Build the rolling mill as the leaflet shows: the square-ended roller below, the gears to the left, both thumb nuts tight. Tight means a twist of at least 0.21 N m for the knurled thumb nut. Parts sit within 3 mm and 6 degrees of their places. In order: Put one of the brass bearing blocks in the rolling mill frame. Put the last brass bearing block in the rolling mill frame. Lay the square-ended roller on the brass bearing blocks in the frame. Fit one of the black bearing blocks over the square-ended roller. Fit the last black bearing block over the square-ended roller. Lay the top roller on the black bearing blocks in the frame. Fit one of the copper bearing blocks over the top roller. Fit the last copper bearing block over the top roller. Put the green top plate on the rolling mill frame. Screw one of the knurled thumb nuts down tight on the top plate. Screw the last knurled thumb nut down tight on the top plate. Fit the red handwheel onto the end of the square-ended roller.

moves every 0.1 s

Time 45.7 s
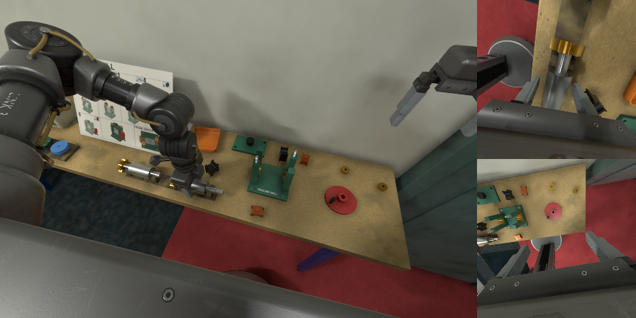C554 R588565317500600500598500479110e625489267 L464648330500600500528500596063e412548342 E512554

L500499500500500500460
L500500500500500500460
L500500500500500500460
hold
L500499500500500500460
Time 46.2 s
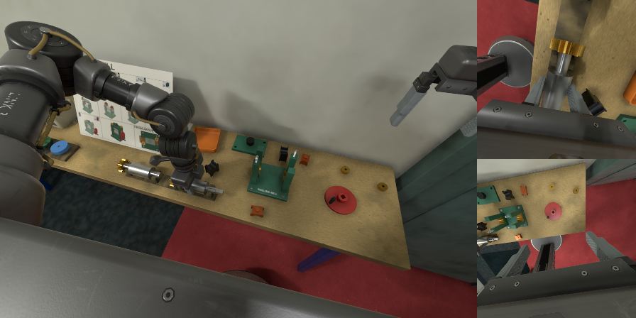C554 R588565317500600500598500479110e625489267 L464648330500600500528500596043e413548342 E512554

L500500500500500500490
L500500500500500500490
L500500500500500500490
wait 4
L500489500
L500477500
L501464500e496468498
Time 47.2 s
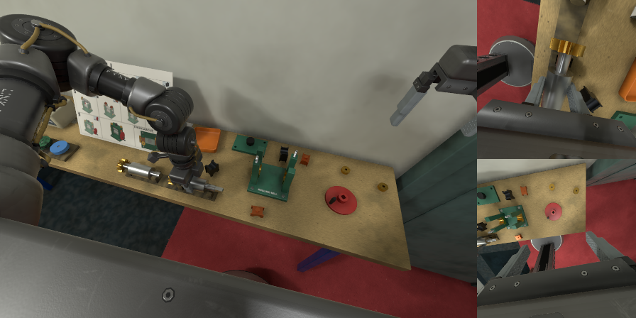C554 R588565317500600500598500479110e625489267 L464643330500600500528500596042e412545341 E512554

L500454499
L500451499
L501453499
L504456500
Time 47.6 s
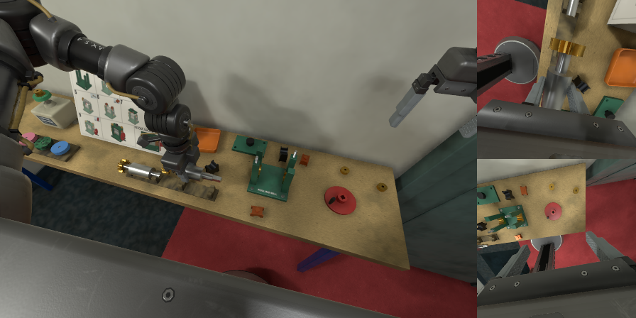C554 R588565317500600500598500479110e625489267 L464625330500600500528500596042e410531340 E512554

L508457501
L516459502e511467493
L526463503e521472496
L542471505e538479501
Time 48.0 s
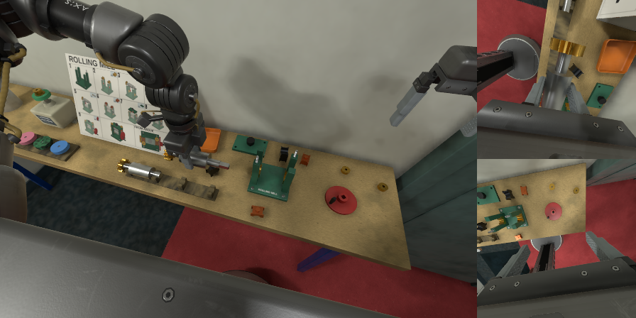C554 R588565317500600500598500479110e626489267 L472610331500600500528500596042e414518337 E512554

L556480507e551486505
L565489508e561492505
L567493509e563495502
L566494508e562499499
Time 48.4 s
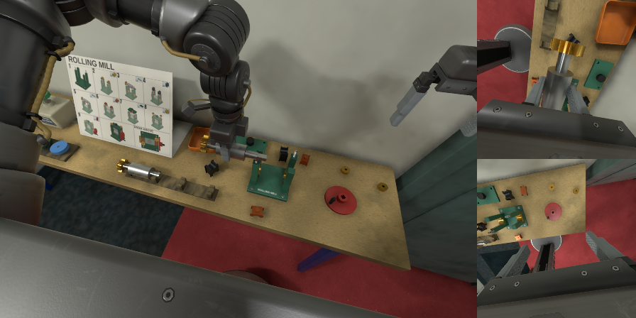C554 R587565317500600500598500479110e625489267 L498607335499600500528501596042e437515339 E512554

L563494507e559500495
L555495506e553501492
L548495506e546501491
L538499505e536503492
